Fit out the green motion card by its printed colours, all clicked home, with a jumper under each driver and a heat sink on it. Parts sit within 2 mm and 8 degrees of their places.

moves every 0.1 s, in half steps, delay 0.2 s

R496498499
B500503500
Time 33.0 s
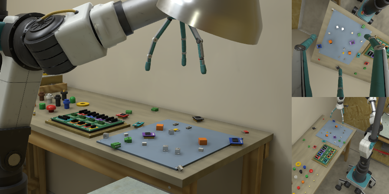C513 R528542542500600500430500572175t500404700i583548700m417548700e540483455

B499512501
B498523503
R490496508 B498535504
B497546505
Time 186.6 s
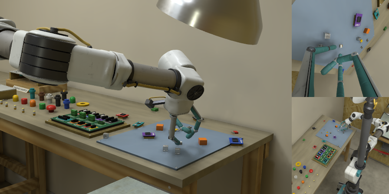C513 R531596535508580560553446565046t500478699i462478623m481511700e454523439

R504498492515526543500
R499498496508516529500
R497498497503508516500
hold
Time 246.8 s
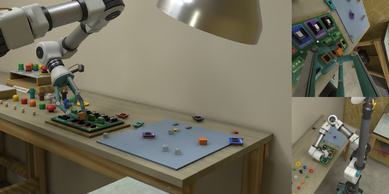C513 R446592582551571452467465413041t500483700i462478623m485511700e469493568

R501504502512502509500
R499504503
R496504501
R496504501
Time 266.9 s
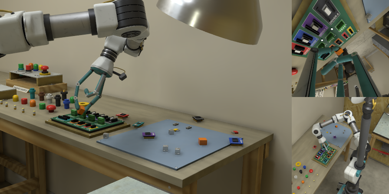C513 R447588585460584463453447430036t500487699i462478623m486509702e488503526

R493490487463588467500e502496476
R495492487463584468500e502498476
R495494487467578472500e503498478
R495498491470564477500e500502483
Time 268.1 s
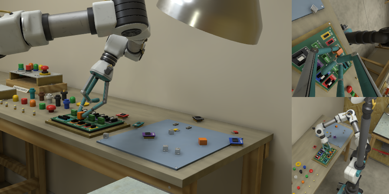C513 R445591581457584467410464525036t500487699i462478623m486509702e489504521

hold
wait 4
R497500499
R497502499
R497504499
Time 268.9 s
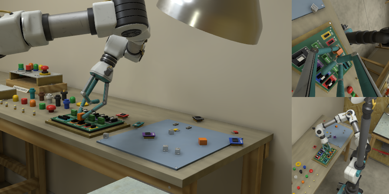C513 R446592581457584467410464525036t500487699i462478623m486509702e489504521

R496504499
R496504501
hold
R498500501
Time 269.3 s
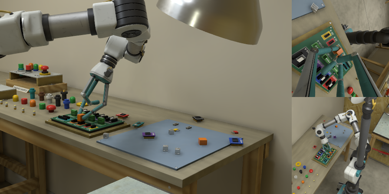C513 R445593581457584467410464525036t500487699i462478623m486509702e489504521

hold
hold
R497498499
hold
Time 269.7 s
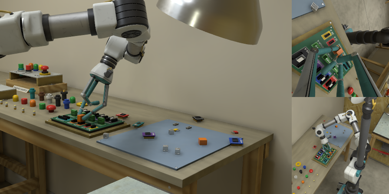C513 R446593581457584467410464525036t500487699i462478623m486509702e489504521

hold
Rt500494499m493504500
Rt500496498
Rt500496498
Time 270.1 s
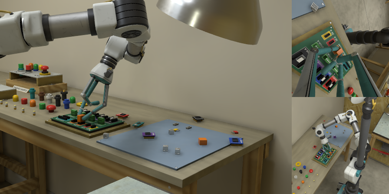C513 R446593581457584467410464525038t500485699i462478623m485509702e489504521

Rt500494500m498501499
Rt500495502m501499499
hold
Rt500500501m501499499
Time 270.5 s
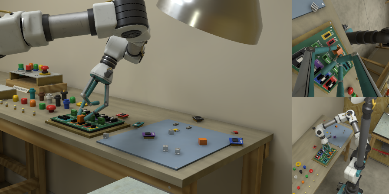C513 R446593581457584467410464525047t500477699i462478623m480512701e489504521

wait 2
R496488499504498499500
R491476499509494495500
R483456495524482489500
R476446493536472483500
R471458491544460476500
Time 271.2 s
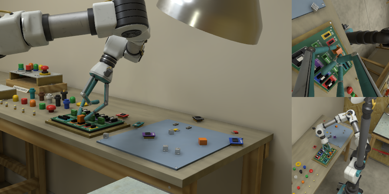C513 R445591581460586469409465522046t500478699i462478623m481511700e489502518

R469480490547456471500
R471502491541458473500
R476512493534464477500e495490462
R483514495522476484500e498496475
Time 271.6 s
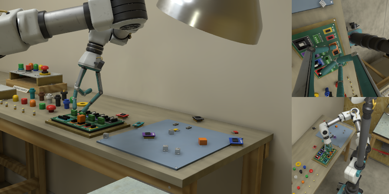C513 R442586581479597487403478491046t500478699i462478623m481511700e487498508

R489510500511488490500
R494506500
R497504499502498499500
R497506499
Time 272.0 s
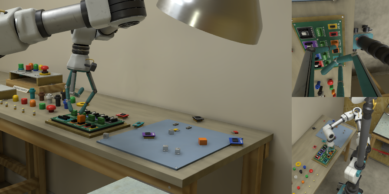C513 R440589581490599497404489475046t500478699i462478623m481511700e487497506

R497510499500500500500
R498514501
R496514501
R496516499t500498502
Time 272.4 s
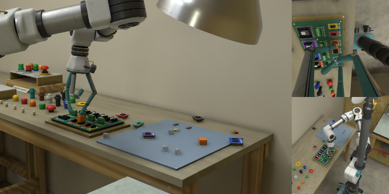C513 R440590581490599498404490475045t500479699i462478623m481511700e487497506

R496516499t500494504
R496516499t500491505
Rt500490505
Rt500488505
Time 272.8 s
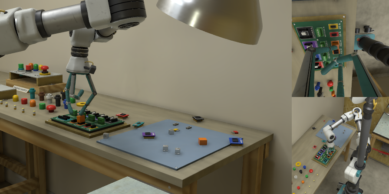C513 R441591581491600498404491475044t500480699i462478623m481511700e487497507

Rt500486505
Rt500485504
Rt500485503
Rt500485502
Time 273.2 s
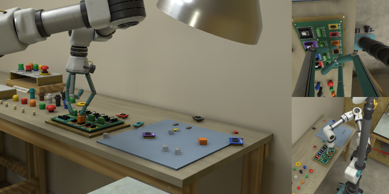C513 R440590581492600498403492475045t500479700i462478623m481511700e487497507

Rt500489501
R500516500
R500510500t500490502
R498504501t500494502
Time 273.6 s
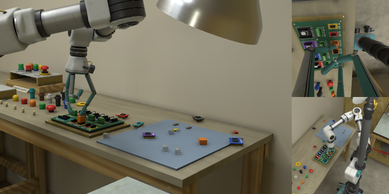C513 R440591581492600498403491475046t500478698i462478623m481511700e487497507

R498496501
R498484501t500494502
R500474500
R503472497503500501500
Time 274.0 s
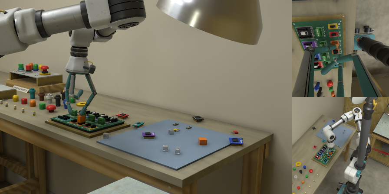C513 R440590581491600498404490475047t500476699i462478623m481511700e487497506

R514478491504498501500
R539488480511496500500
R572494468519494500500
R607498454527492499500e468564333
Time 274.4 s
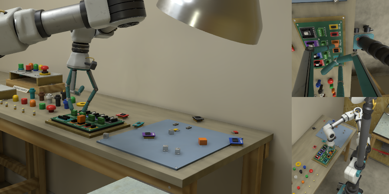C513 R442586580490599499404490474050t500472700i462478623m481511700e487498500

R629498444533490497500e449576319
R641500437537490496500e430586321
R645500436537488496500
R647502435537488496500
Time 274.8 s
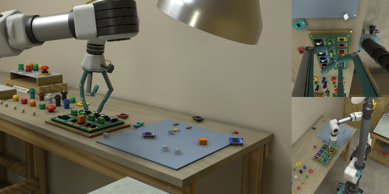C513 R462586573490598516405495468050t500472700i462478623m481511700e479511470

R648502437538488493500
R648500439537490491500
R646500438537490491500e446546445
R646500438537490491500e461538463
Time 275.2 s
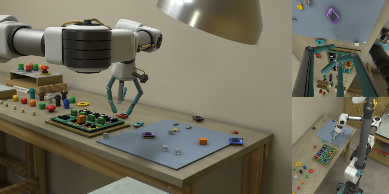C513 R488586563490592538408506462050t500472700i462478623m481511700e465523450

R648502437538492489500
R648502437538492489500
R646504438538492489500e509486507
R639504442536494487500e527474522
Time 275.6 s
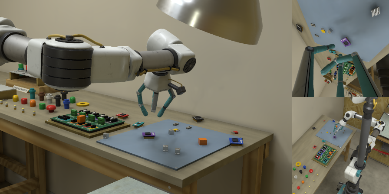C513 R515586553491581557411519459050t500472700i462478623m481511700e460528445

R630506448533496486500e538472535
R608518458528496488500
R582534467522498490500
R550544480
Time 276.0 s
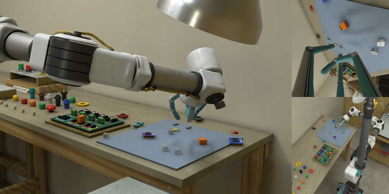C513 R540586543493567573414533461050t500472700i462478623m481511700e466524451

R526546489507500495500
R507536495
R498522501
R494508500
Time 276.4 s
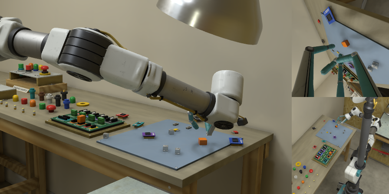C513 R550594540494562579416539463050t500472700i462478623m481511700e470523456

R494500500
hold
hold
hold
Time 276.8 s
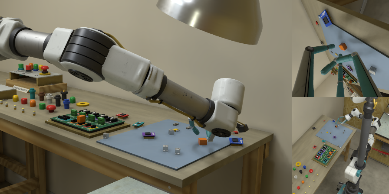C513 R550597540494561579416539463050t500472700i462478623m481511700e470523456

hold
R494494502
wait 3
Rt500496500m496502500
Rt500500499
Rt500502499
hold
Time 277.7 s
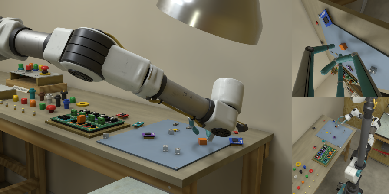C513 R550596540494561579416539463053t500469700i462478623m479512700e470523456

Rt500502500
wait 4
R496500499
R496506499500498500500
R495518498
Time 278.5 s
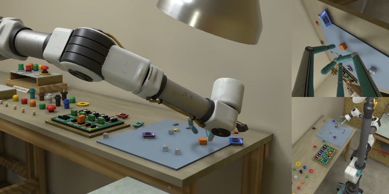C513 R550597540494561579416539463052t500473699i462478623m477513700e470523456

R496526499
R496528499499498498500
R497524499
R497516499
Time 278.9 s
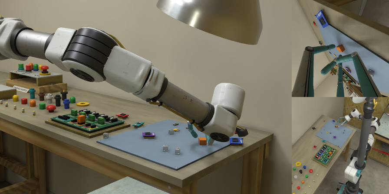C513 R550601540493561579416539462052t500473699i462478623m477513700e472524458

R496508499500500500500e507510514
Re508508510
hold
hold
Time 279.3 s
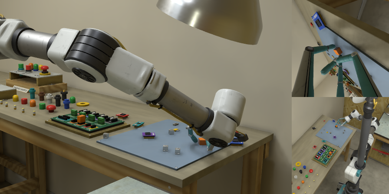C513 R550604540493562579416540462052t500473699i462478623m477513700e472524459

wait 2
Rt500508500m507496499
hold
Rt500507500m506496500
hold
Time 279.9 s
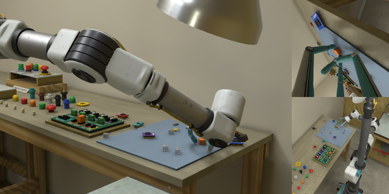C513 R550604540493561579416540462046t500478700i462478623m481511699e472524459

Rt500505499m504497500
Rt500506499m506496499
Rt500507499m507494499
Rt500508499m509493498
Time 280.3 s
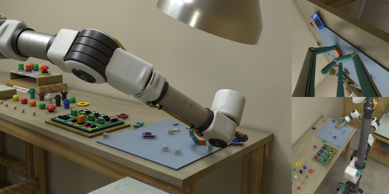C513 R550604540493561579416540462042t500482700i462478623m483510700e472524459

Rt500508498m509492496
Rt500508497m508492496
hold
hold
hold
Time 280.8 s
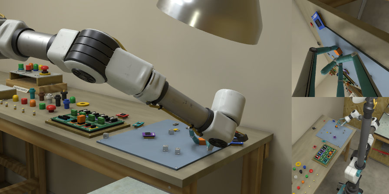C513 R550604540493561579416540462041t500483700i462478623m484510700e472524459

R496494499
R496490499
R496482499
R496474501
R496470501
R498472501
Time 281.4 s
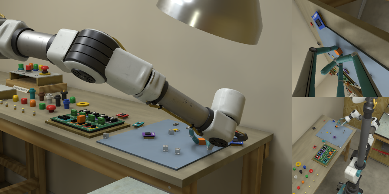C513 R550603540493562579416539462041t500483699i462478623m484511700e472524458

R496480499
R496486499
hold
hold
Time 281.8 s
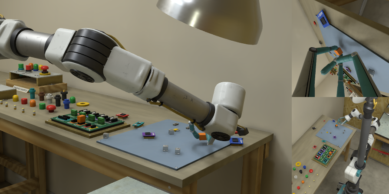C513 R550599540493562579416540462041t500483699i462478623m484511700e471524457

hold
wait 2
R491494503497500499500
R478490510494500496500
R449482522485498486500
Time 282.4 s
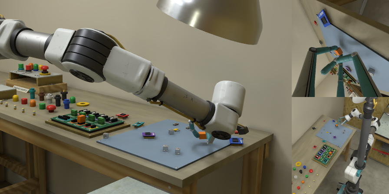C513 R549598540493562578417540462041t500483699i462478623m484511700e471524457

R415472536475494477500
R383462552463492468500
R361454564455490463500
R350452572450486460500
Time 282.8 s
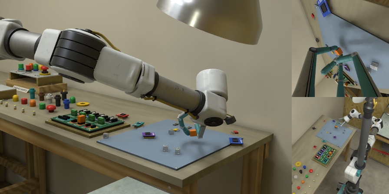C513 R537596545499572569422543454041t500483699i462478623m484511700e463523447

R344452574446484462500
R342454575443482465500
R344456574439482466500
R345456576438482469500
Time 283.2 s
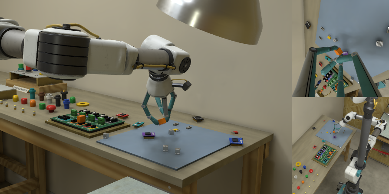C513 R511589557513589544438542434041t500483699i462478623m484511700e461520446

R345458578437482471500
R352460574441482476500
R359464569442482480500
R364470565443484484500e565466755
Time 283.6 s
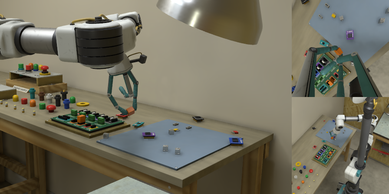C513 R485582569527596511452523415041t500483699i462478623m484511700e481517474

R366476564443484488500e529444763
R368484564444484490500e492426759
R368496564444484492500e454414754
R371514561445486494500e425416737
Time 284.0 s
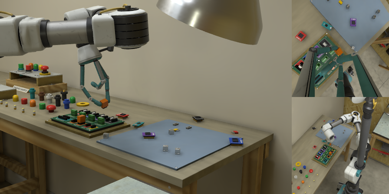C513 R462578579536592482462496407041t500483699i462478623m484511700e489507522

R389538552452490496500e410432702
R414556539463492498500e411454657
R447564523478496499500e431474605
R472558510489498500500e456486560
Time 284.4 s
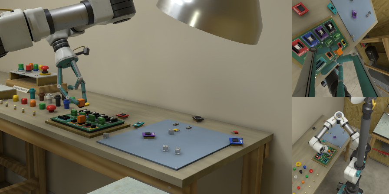C513 R442582587541581457468469410041t500483699i462478623m484511700e474495561

R488542502e478496529
R496524499
hold
R496500501
